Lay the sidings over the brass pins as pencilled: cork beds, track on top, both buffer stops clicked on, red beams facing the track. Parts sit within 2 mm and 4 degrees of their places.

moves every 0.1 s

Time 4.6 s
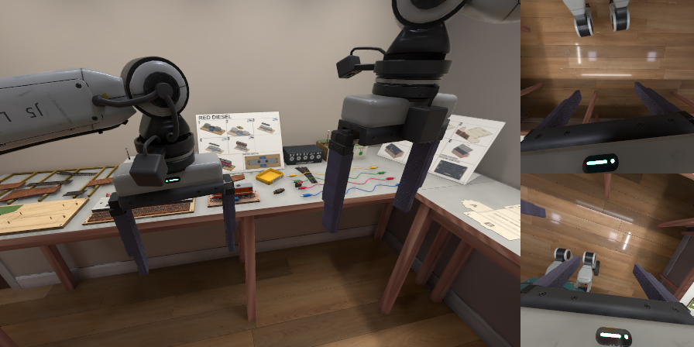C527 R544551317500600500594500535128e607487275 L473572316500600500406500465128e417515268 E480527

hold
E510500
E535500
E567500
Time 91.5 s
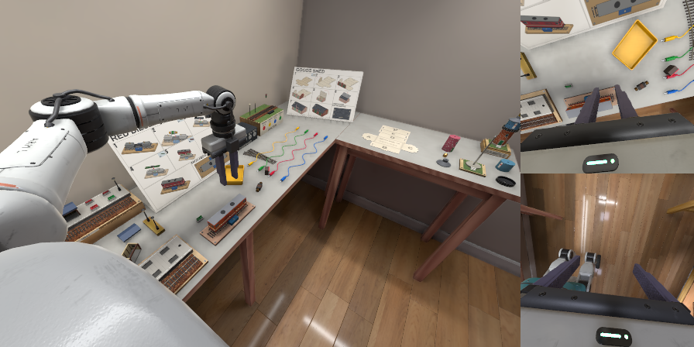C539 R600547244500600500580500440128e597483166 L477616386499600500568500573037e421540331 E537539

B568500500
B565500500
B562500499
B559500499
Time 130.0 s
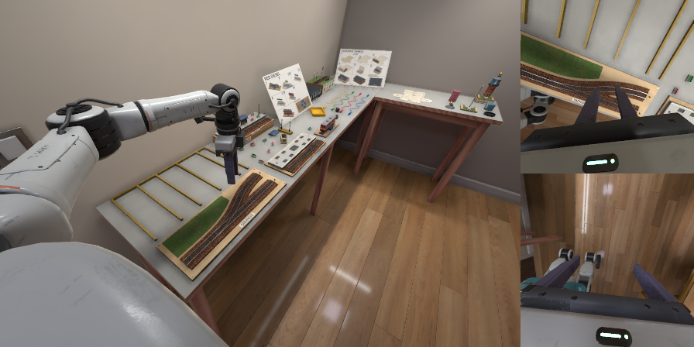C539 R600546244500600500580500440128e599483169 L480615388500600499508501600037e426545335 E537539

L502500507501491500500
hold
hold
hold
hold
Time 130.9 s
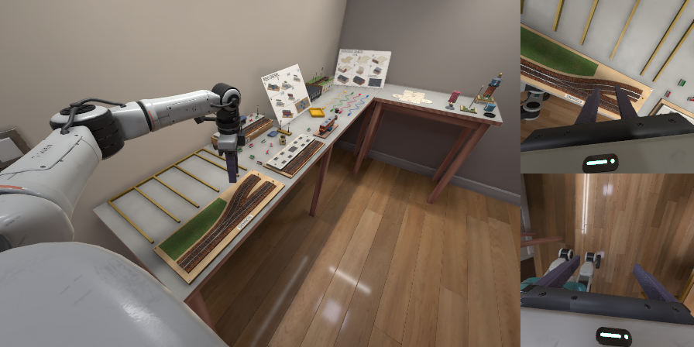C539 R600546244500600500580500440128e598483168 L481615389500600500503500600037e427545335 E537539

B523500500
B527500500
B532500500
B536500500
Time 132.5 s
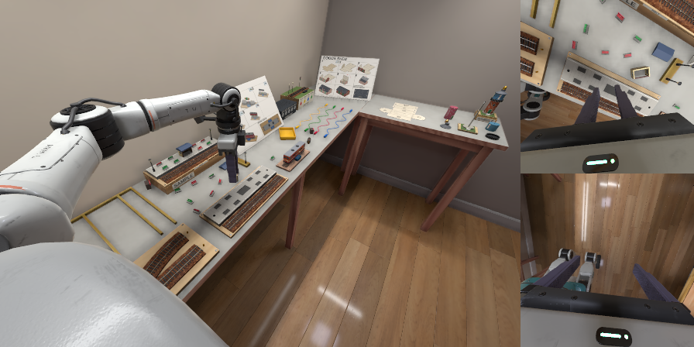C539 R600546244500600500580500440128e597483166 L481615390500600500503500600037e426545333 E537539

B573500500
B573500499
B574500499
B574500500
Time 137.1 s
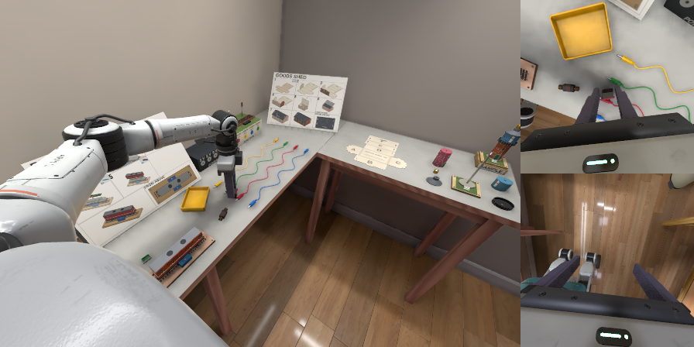C539 R600546244500600500580500440128e599483169 L478634390500600500503500600037e429551335 E537539

hold
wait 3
L500500500500500500463
hold
hold
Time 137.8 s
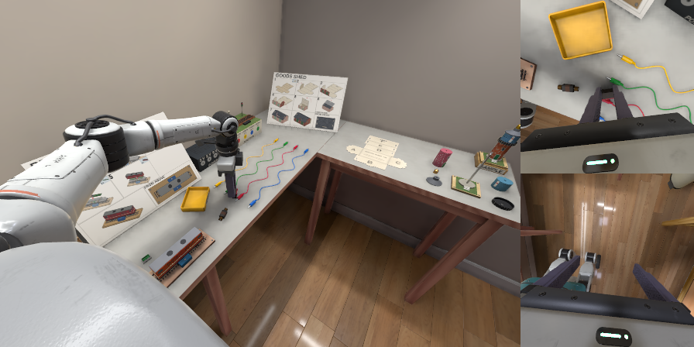C539 R600546244500600500580500440128e599483169 L478634390500600500503500600025e429551335 E537539

hold
hold
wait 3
L500493500
L500484500
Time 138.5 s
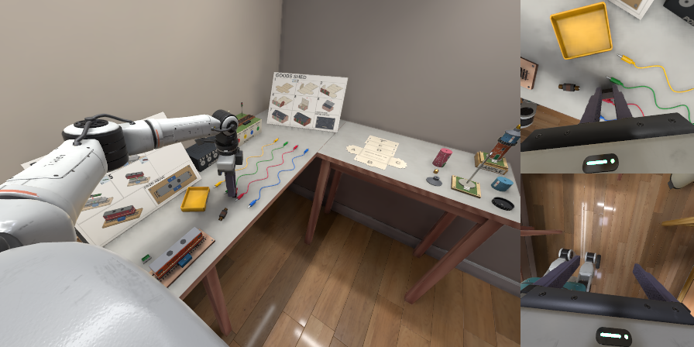C539 R600546244500600500580500440128e599483169 L478632390500600500503500600025e429551335 E537539

L499470500500501500500
L498462498500503500500
L494464492500510500500
L490472485499518500500
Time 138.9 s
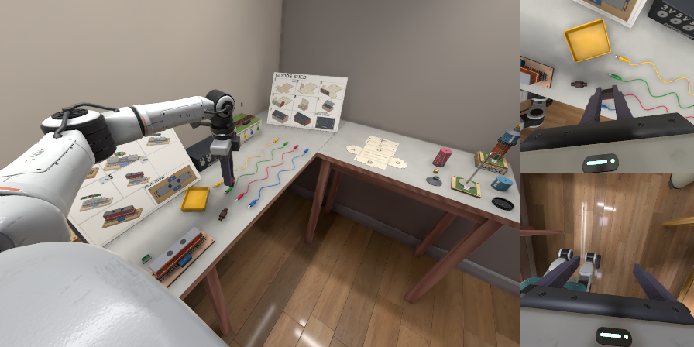C539 R600546244500600500580500440128e599483169 L476617388500600501514499599025e424546334 E537539

L485485479499527500500
L482495475499534500500
L480500473499536500500
L480500472500536500500
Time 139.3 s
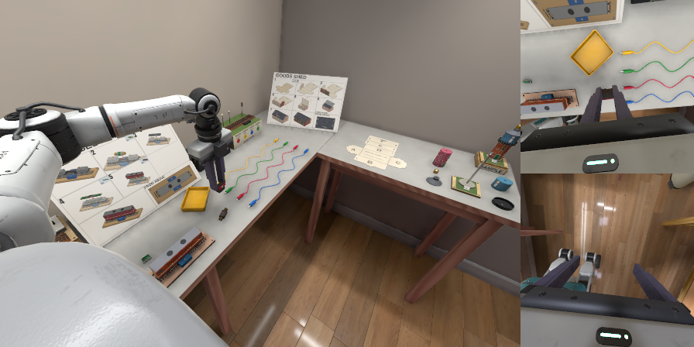C539 R600546244500600500580500440128e599483169 L468615377500600500560500580025e413544329 E537539

L480500472500537500500
L480500472499537500500
L481500472499537500500
L481501472499537500500
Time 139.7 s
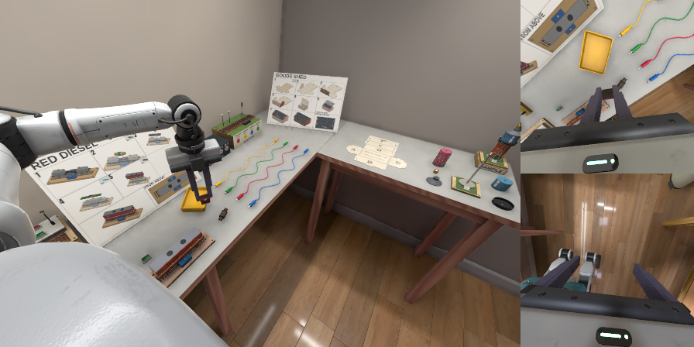C539 R600546244500600500580500440128e599483169 L459615364500600501593500535025e401541320 E537539

L480500473499537500500
L480500473499536500500
L480500472499536500500
L480500473500536500500
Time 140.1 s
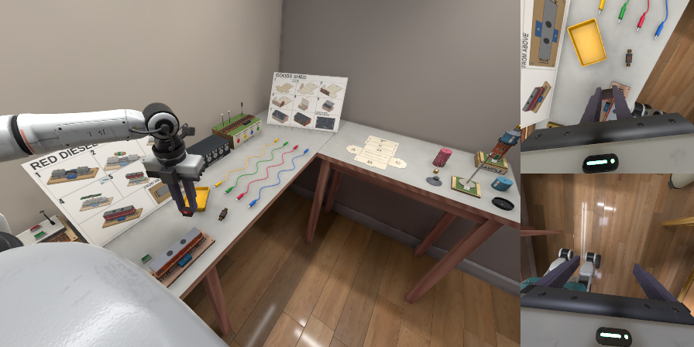C539 R600546244500600500580500440128e599483169 L451615352500600500598500481025e391538310 E537539

L482500474500535500500e481494476
L484500477499531500500
L488500483499523500500
L491500488499515500500
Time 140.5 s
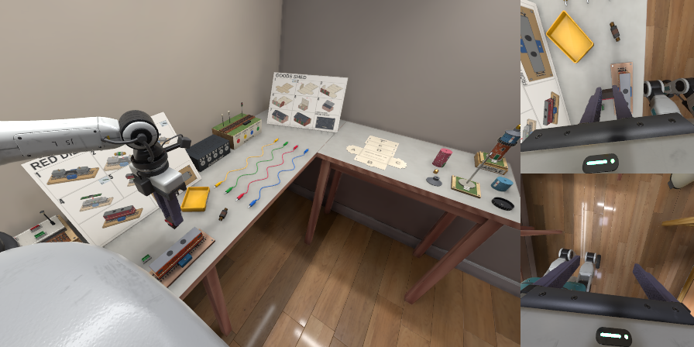C539 R600546244500600500580500440128e599483169 L444615343500600500582500443025e385535300 E537539

L496500494500508500500
hold
hold
hold
B498500500
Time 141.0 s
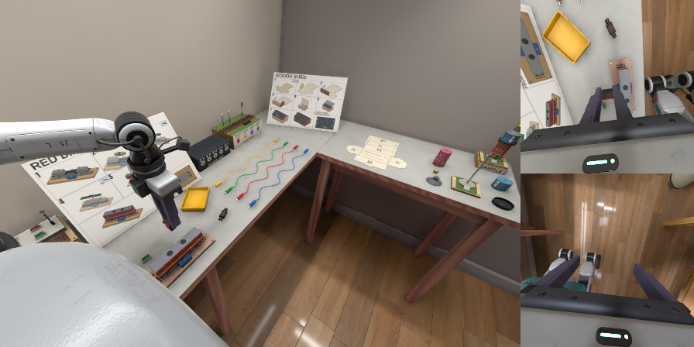C539 R600546244500600500580500440128e599483169 L444615342500600500580500440025e384535299 E537539

B493500500
B485500500
B477500500
B469500501
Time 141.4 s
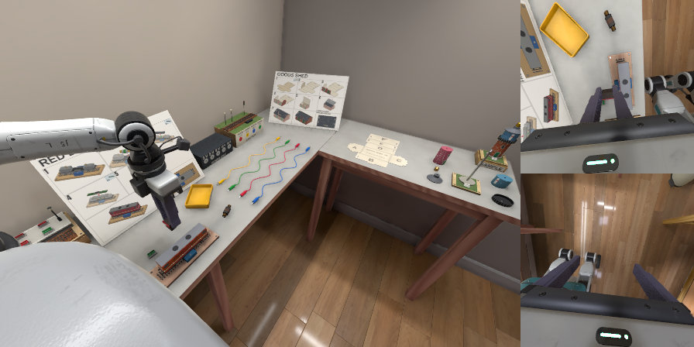C539 R600547244500600500580500440128e599483169 L444615342500600500580500440025e384535298 E537539

B462500501
B456500501
B450500500
B445500501
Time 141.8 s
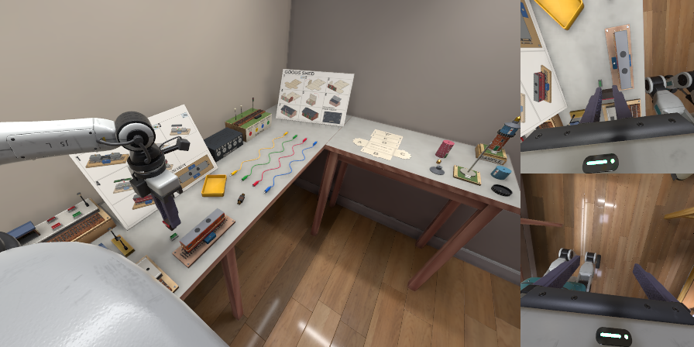C539 R600547244500600500580500440128e599483169 L444615342500600500580500440025e384535298 E537539

B440500501
B436500501
B433500501
B431500501
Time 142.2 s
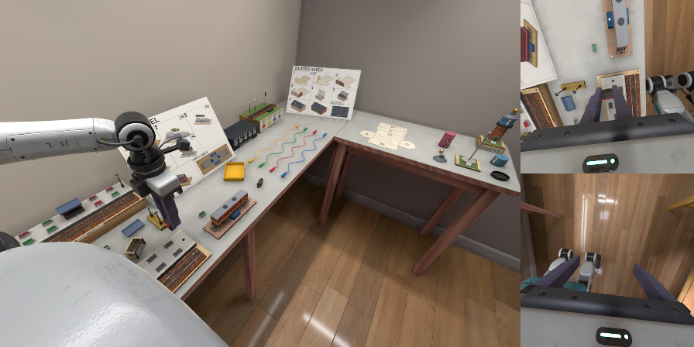C539 R600546244500600500580500440128e599483169 L444615342500600500580500440025e384535299 E537539

B430500501
B430500501
B430500501
B431500501
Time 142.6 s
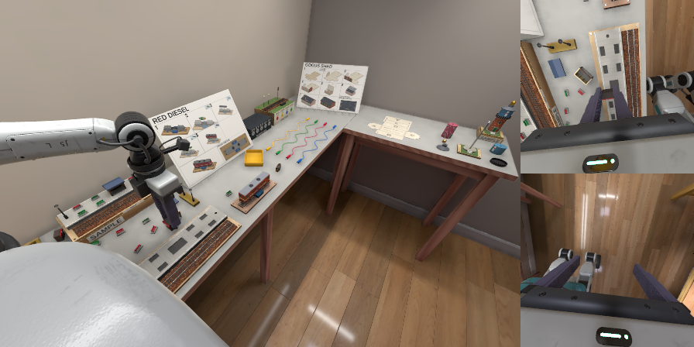C539 R600546244500600500580500440128e599483169 L444615342500600500580500440025e384535299 E537539

B434500501
B437500501
B441500501
B445500501
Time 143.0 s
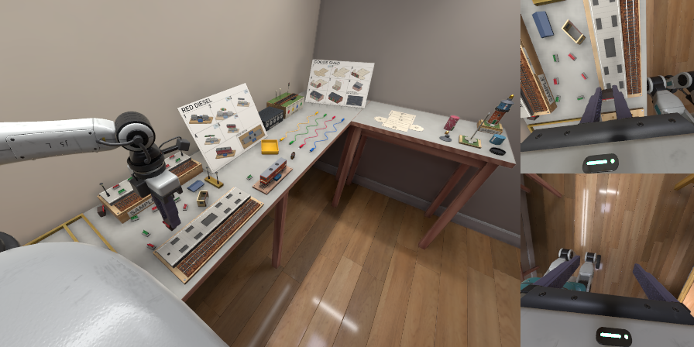C539 R600546244500600500580500440128e599483169 L444615342500600500580500440025e384535299 E537539

B450500500
B456500500
B463500501
B471500501
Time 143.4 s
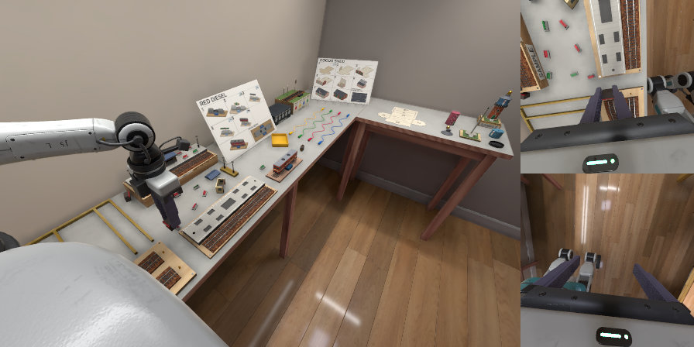C539 R600546244501600500580500440128e599483169 L444615343500600500580500440025e384535299 E537539

B478500500
B485500500
B493500500
hold
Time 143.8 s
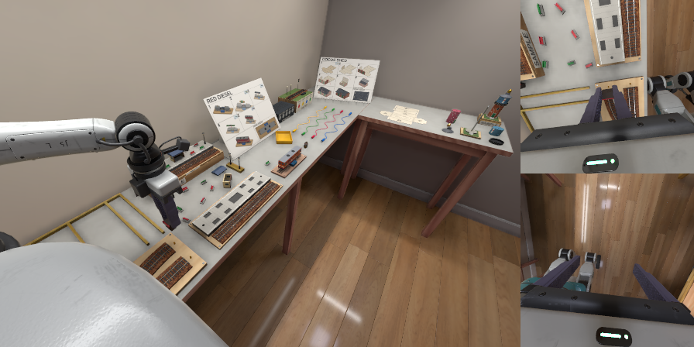C539 R600546244501600500580500440128e599483169 L444615343500600500580500440025e384535299 E537539

hold
hold
hold
hold
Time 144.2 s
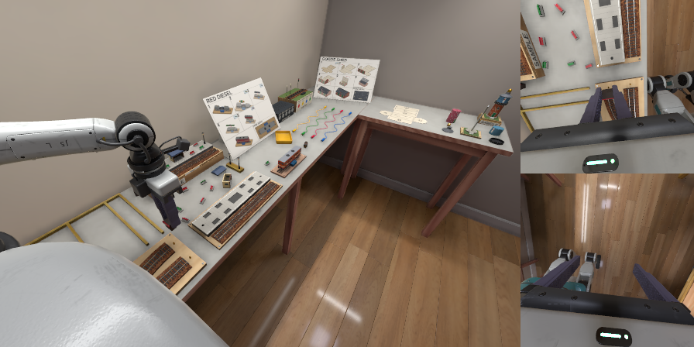C539 R600546244500600500580500440128e599483169 L444615342500600500580500440025e384535299 E537539

hold
L499506498
L498513496
L497521494
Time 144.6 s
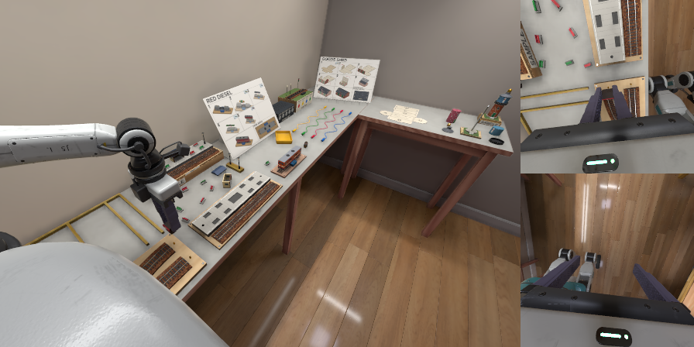C539 R600546244500600500580500440128e599483169 L443619341500600500580500440025e384535298 E537539

L497526494
L498523496501500500500
L499516498
L500508499
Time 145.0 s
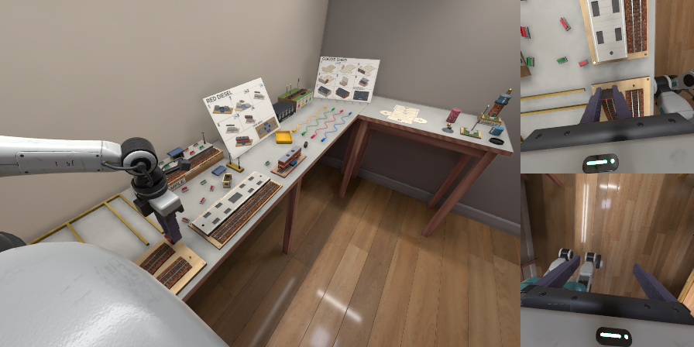C539 R600546244500600500580500440128e599483169 L443627340500600501580500440025e384534299 E537539

hold
hold
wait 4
L501500501
hold
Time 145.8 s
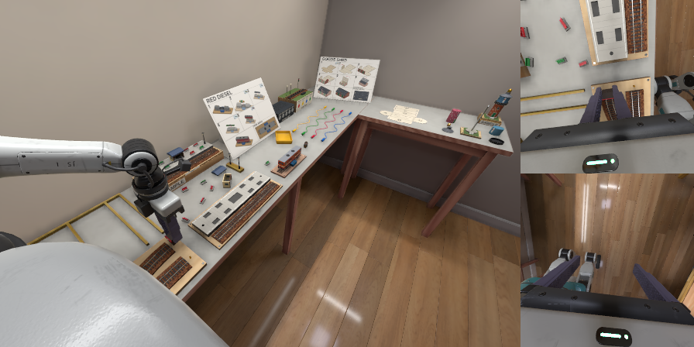C539 R600546244500600500580500440128e599483169 L443628340500600501580500440025e384534299 E537539

hold
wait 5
L500502500
L500504500
L500505500
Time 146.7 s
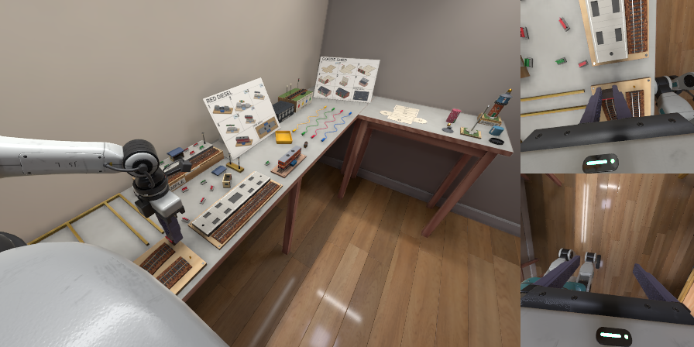C539 R600546244500600500580500440128e599483169 L443628340500600501580500440025e385535300 E537539

L500504500
L500504500
L500505500
L500505500
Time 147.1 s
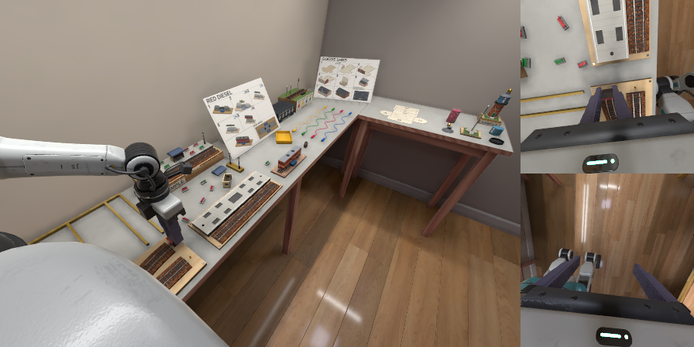C539 R600546244500600500580500440128e599483169 L443630340500600501580500440025e385535301 E537539

L500503500
L500501500
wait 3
L500504500
L500507500
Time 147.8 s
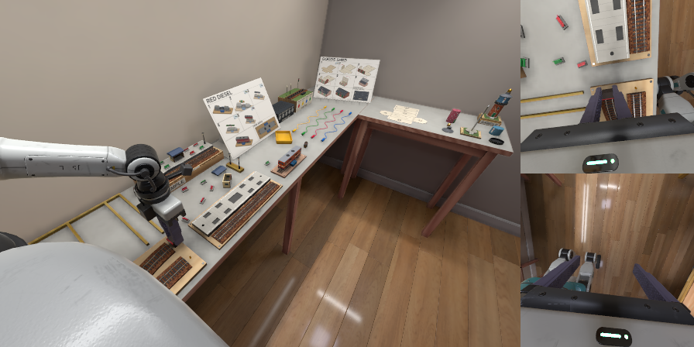C539 R600546244500600500580500440128e599483169 L443631340500600501580500440025e385535301 E537539

L500511500
L500515500
L500515500
hold
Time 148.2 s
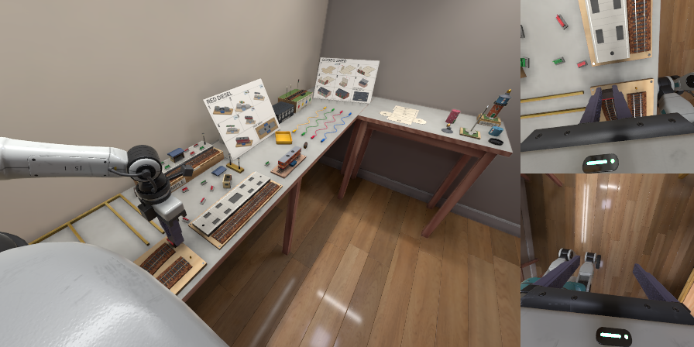C538 R600547244500600501580500440128e599483170 L443632341499600501580501440025e385535302 E537539

hold
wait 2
L500511500
L500507500
L500502500
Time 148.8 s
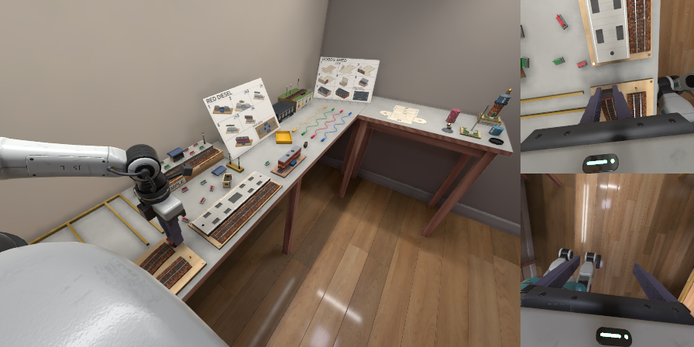C539 R600547244500600500580500440128e599483169 L443631340500600500580500440025e385535301 E537539

L501498500
L501497500
hold
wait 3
L500497500500500500510
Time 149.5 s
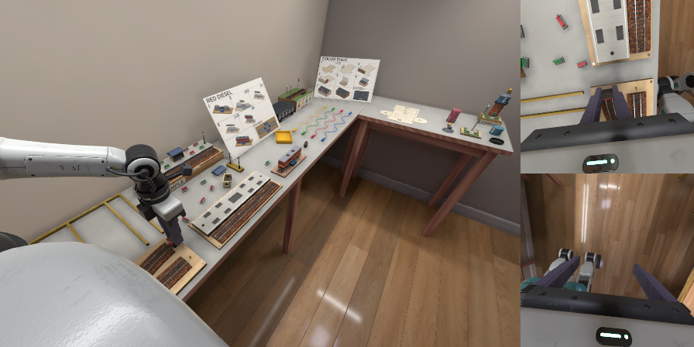C539 R600546244500600500580500440128e599483169 L443631340500600501580500440025e385535301 E537539

hold
hold
hold
L500499499
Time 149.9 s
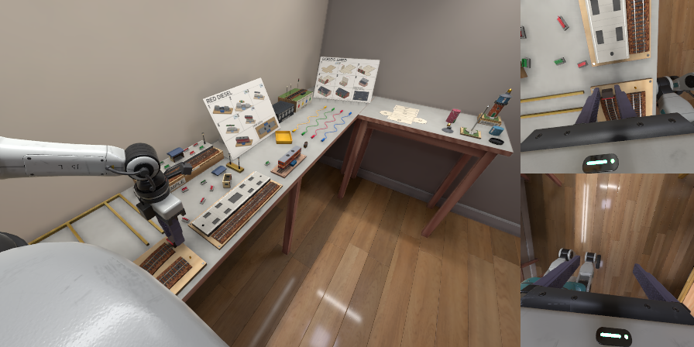C539 R600546244500600500580500440128e599483169 L443630340500600501580500440035e385535301 E537539

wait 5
L500501500
hold
hold
hold
L499493500
